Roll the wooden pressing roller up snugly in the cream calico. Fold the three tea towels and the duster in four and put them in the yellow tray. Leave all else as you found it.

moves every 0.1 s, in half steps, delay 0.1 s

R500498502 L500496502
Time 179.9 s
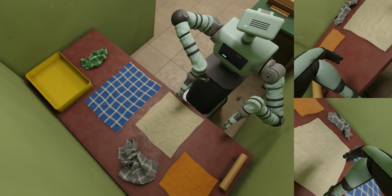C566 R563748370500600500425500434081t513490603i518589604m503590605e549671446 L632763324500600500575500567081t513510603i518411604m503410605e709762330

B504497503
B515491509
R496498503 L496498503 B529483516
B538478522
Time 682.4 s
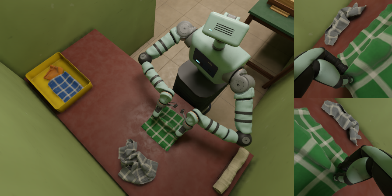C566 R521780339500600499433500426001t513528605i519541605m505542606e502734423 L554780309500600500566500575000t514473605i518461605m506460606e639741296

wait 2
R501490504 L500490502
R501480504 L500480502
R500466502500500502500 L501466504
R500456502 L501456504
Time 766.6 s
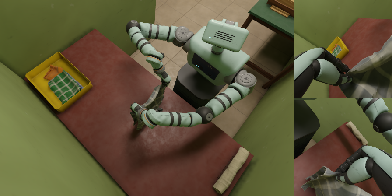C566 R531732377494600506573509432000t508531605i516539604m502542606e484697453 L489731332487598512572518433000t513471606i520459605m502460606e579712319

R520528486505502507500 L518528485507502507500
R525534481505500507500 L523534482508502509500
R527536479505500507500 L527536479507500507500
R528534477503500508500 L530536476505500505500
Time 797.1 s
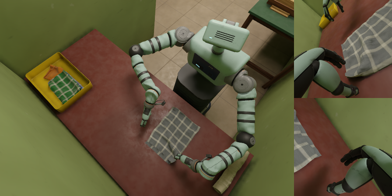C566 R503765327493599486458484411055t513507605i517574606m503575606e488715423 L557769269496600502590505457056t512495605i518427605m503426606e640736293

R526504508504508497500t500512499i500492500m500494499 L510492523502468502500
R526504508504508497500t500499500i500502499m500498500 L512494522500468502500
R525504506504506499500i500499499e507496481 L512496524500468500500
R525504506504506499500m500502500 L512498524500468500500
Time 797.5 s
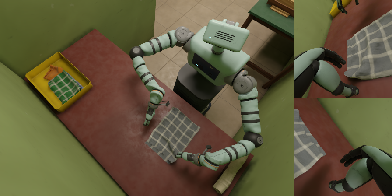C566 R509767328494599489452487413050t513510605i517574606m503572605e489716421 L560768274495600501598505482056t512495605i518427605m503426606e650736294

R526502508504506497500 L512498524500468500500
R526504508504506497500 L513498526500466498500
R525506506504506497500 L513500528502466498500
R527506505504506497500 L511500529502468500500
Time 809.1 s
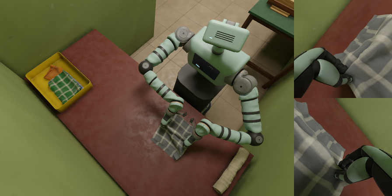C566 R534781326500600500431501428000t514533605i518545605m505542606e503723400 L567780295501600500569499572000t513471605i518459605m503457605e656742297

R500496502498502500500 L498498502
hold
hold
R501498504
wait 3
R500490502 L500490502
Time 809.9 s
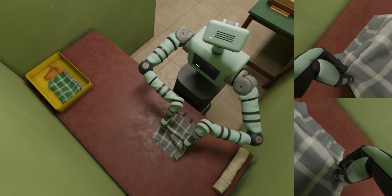C566 R534781326500600500430500428000t514533605i518545605m505542606e503723400 L566780295501600500569499572000t513471605i518459605m503457605e656742297

R501480504 L500480502
R501470504500498502500 L501470504498500502500
R501460504 L501460506
R501452504498500502500 L501452504498500502500
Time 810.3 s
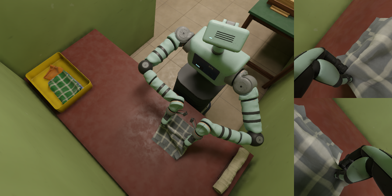C566 R534777326500600500431500428000t514533605i518545605m505542606e502721400 L566777295500600500569500572000t513471605i518459605m503457605e656741296

R501450504 L501448504496498503500
R500448502498500502500 L501446504496498503500
R500448502496500503500 L501448504496500503500
R499446504497500505500 L499448504497500505500
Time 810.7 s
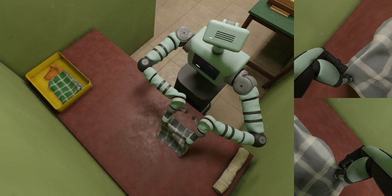C566 R534765326498600498431497428000t514533605i518545605m505542606e501713400 L566765295498600498569503573000t513471605i518459605m503457605e655734294

R497446505497500505500 L497448505497500505500
R493448505495498505500 L493446505495500505500
R491450506495498505500 L491446506493500505500
R487450504493500505500 L487448504493500505500
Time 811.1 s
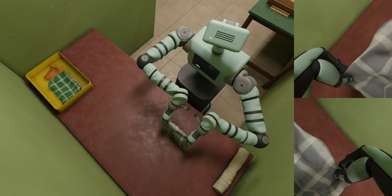C566 R533755326495600495432493427000t514533605i518545605m505542606e500708400 L565756295494600495568508572000t513471605i518459605m503457605e654730292

R487450504493500507500 L487450504493500505500
R485454505493500507500 L487456506493498505500
R487460504495500505500 L487462506495498505500
R491470506495500505500 L489468506497500505500
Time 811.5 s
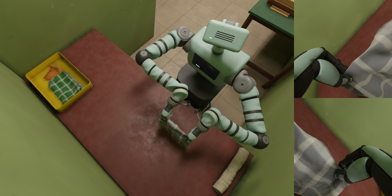C566 R530745326490599490432486428000t514533605i518545605m505542606e499702403 L562745296490599489568514572000t513471605i518459605m503457605e650725290

R493478505 L493478505497500505500
R496488503 L497488505
hold
L500496502
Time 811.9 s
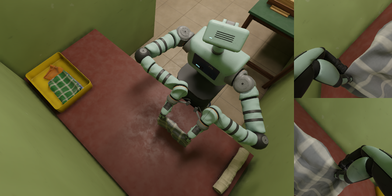C566 R528741327488599488433483428000t514533605i518545605m505542606e498699404 L561741296488598487567518572000t513471605i518459605m503457605e648723290

hold
hold
hold
hold
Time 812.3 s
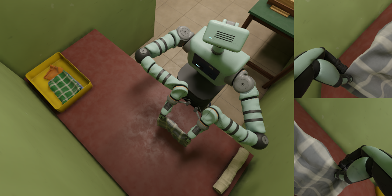C566 R528741326488599488433483428000t514533605i518545605m505542606e498699404 L561741296488598487567518572000t513471605i518459605m503457605e648723290

hold
hold
hold
hold
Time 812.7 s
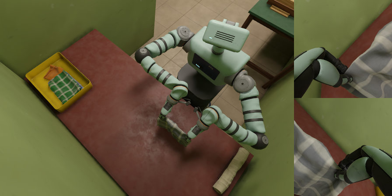C566 R528741326488599488433483428000t514533605i518545605m505542606e498699404 L561741296488598487567518572000t513471605i518459605m503457605e648723290

hold
hold
hold
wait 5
R490492504496500503500 L490492504498500500500
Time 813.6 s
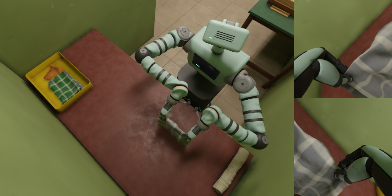C566 R528741326488599488433483428000t514533605i518545605m505542606e498699404 L561741296488598487567518572000t513471605i518459605m503457605e648723290

R478486504 L480488503496500503500
R464482504494498503500 L467482506495500505500
R454478504493498505500 L454478506493500505500
R444474504491498508500 L446474503491498506500
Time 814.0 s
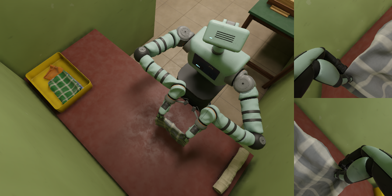C566 R524739326486598485433480428000t514533605i518545605m505542606e496700407 L556739296486598485566521572000t513471605i518459605m503457605e643723290

R439474500490498510500 L442472504489498508500
R437474501489498508500 L438474505492500510500
R435474501491498508500 L438476503492500510500
R435478499491498508500 L438478503491498508500
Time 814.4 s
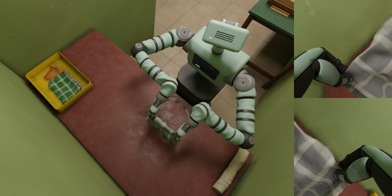C566 R510734326481596478436471429000t514533605i518545605m505542606e492701415 L543734296481596479565529571000t513471605i518459605m503457605e630724291

R435480499491498508500 L438480503491498508500
R433484500491498508500 L435482501491498508500
R435486497491498508500e490504526 L435484501491498508500
R434488495491498508500 L437488501491498508500
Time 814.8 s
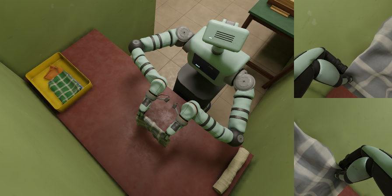C566 R495730325476593472439463430000t514533605i518545605m505542606e488702422 L528730295477593473562536570000t513471605i518459605m503457605e616724294

R434486495491498506500 L437488499491498508500
R434488495493498505500 L437490499493498507500
R432490496493498507500 L437490497493498507500
R434490493493498507500 L437490497493498507500
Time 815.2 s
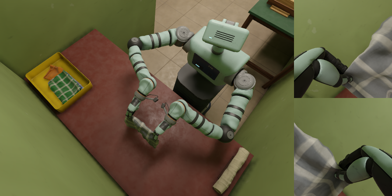C566 R479728323472590467442457431000t514533605i518545605m505542606e487703427 L513728295473590467559543569000t513471605i518459605m503457605e605722299

R434490493493498505500 L437490497493498507500
R434490493493496505500 L436492495493498507500
R436492493493496505500 L438492495493498507500
R442494492493498505500 L444494496495498505500
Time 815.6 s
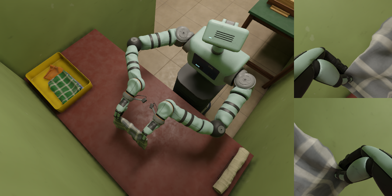C566 R464726321470587462445451432000t514533605i518545605m505542606e486705428 L498727293470588462555548568000t513471605i518459605m503457605e594719305

R448494493495498505500e503500485 L453494496495498505500
R462494494 L465496496
R477494496496500503500 L479496496499500504500
L491496497
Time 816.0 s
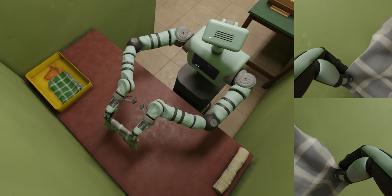C566 R451726319468585458448447433000t514533605i518545605m505542606e486705427 L487726292469585458553552567000t513471605i518459605m503457605e586716312

R502496500 L500496500498500502500
L504498501
hold
hold
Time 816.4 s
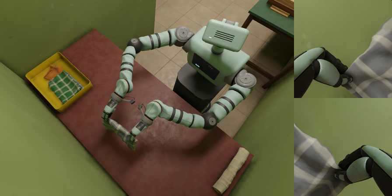C566 R450726318467584457448446434000t514533605i518545605m505542606e486706427 L485726292467585458552553566000t513471605i518459605m503457605e585716313

hold
L506496499
R506496499
R508496499
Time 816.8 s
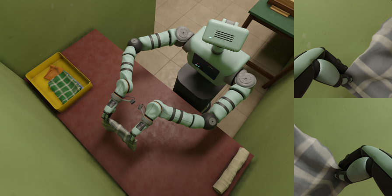C566 R450726318467584457448446434000t514533605i518545605m505542606e486706427 L485726291467585458552553566000t513471605i518459605m503457605e585716313

hold
hold
hold
hold
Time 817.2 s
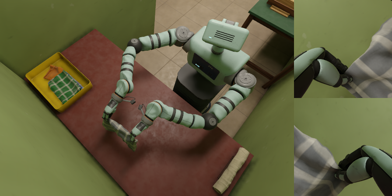C566 R450726318467584457448446434000t514533605i518545605m505542606e487706427 L485726291467585458552553566000t513471605i518459605m503457605e585716313

hold
B501495499
B502487498
B502479498
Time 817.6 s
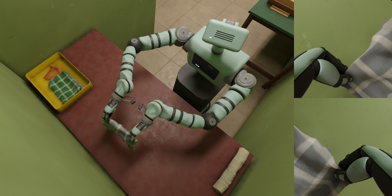C566 R450725319467584458448446434000t514533605i518545605m505542606e486706427 L485726292467585458552553566000t513471605i518459605m503457605e584716313

B503472497
L497496509 B505464495
B506457494
B506451493
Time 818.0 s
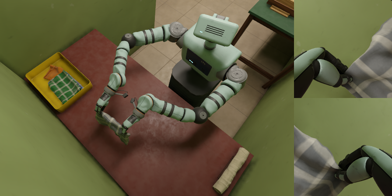C566 R435726332466584458447446434000t514533605i518545605m505542606e473706440 L469726305467585458553553566000t513471605i518459605m503457605e569716325

B506445493
B507441492
B508437491
B508434491
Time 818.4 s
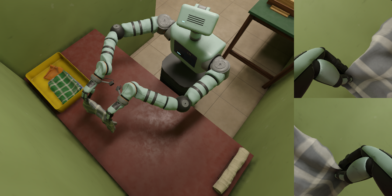C566 R416726350465584459446446436000t514533605i518545605m505542606e458706455 L450726322466585459555553564000t513471605i518459605m503457605e553716338

B508433491
B508432491
B508431491
B508433491
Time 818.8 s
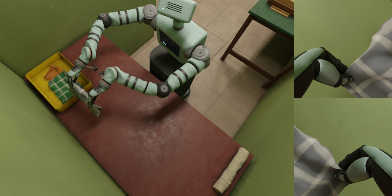C566 R390726375465584460444446437000t514533605i518545605m505542606e436706478 L423726346465585460557553563000t513471605i518459605m503457605e527716359

B508435491
B508438492
B507442493
B506447493
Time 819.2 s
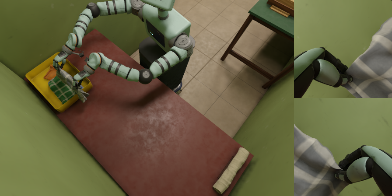C566 R366726400464584460442446439000t514533605i518545605m505542606e415706502 L399726370464585461558553561000t513471605i518459605m503457605e503716380

B506452493
B505459494
B504466495
B503474497
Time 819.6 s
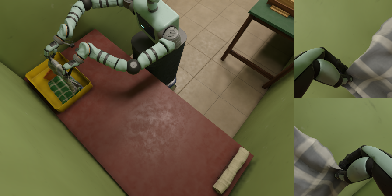C566 R350726418463584461441446440000t514533605i518545605m505542606e400706520 L382726387463585461559553560000t513471605i518459605m503457605e486716396

B502482498
B502489499
hold
hold
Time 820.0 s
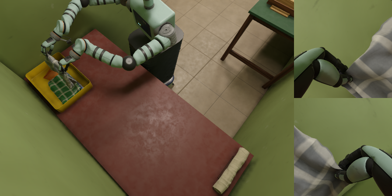C566 R345726424463584461441446440000t514533605i518545605m505542606e393706527 L376726393463585462560553560000t513471605i518459605m503457605e478716402

hold
hold
hold
hold
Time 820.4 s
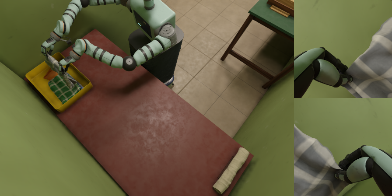C566 R345726423462584462441446440000t514533605i518545605m505542606e394706527 L377726393463585462560553560000t513471605i518459605m503457605e478716402

hold
hold
hold
hold
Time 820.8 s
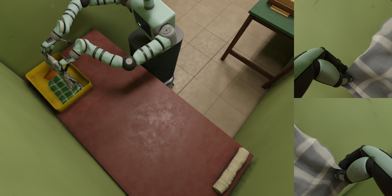C566 R345726423463584462441446440000t514533605i518545605m505542606e394706527 L377726393463585462560553560000t513471605i518459605m503457605e478716402

hold
hold
hold
hold
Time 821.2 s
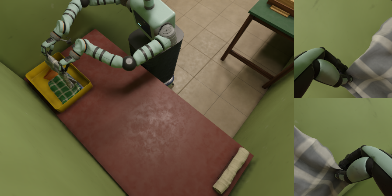C566 R345726423462584462441446440000t514533605i518545605m505542606e394706527 L377726393463585462560553560000t513471605i518459605m503457605e478716402

hold
hold
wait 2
R498498498498500502500 L498498498498500502500
R491500495497500505500 L491500493497500505500
